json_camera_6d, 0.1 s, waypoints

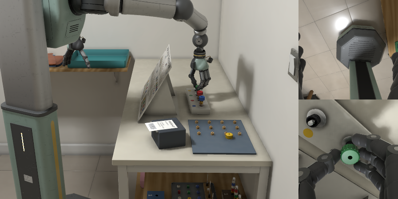R 251 -74 1900, 1 93 37, 70 25 -66, 24, tips 0 -20 145, 23 14 145, 0 22 147, -23 14 146. L -403 -198 2081, 1 93 37, 90 16 -41, 126, tips 0 76 145, 23 -74 147, 0 -74 147, -23 -74 147. Base. Camera 721, -1 -93 -37
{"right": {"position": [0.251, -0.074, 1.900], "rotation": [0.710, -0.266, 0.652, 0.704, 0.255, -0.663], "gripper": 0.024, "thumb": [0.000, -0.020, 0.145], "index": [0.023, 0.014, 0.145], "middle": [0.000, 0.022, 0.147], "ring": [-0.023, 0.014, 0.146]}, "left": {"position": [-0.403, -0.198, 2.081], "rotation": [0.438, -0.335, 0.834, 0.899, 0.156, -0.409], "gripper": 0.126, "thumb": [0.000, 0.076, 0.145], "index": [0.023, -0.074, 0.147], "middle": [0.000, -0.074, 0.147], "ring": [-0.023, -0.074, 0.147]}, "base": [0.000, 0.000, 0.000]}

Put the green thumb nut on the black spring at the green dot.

{"right": {"position": [0.253, -0.072, 1.900], "rotation": [0.902, -0.164, 0.400, 0.432, 0.328, -0.840], "gripper": 0.009, "thumb": [0.000, -0.015, 0.144], "index": [0.023, 0.014, 0.145], "middle": [0.000, 0.011, 0.144], "ring": [-0.023, 0.013, 0.146]}, "left": {"position": [-0.402, -0.198, 2.081], "rotation": [0.438, -0.336, 0.834, 0.899, 0.155, -0.410], "gripper": 0.126, "thumb": [0.000, 0.076, 0.145], "index": [0.023, -0.074, 0.147], "middle": [0.000, -0.074, 0.147], "ring": [-0.023, -0.074, 0.147]}, "base": [0.001, 0.000, 0.000]}
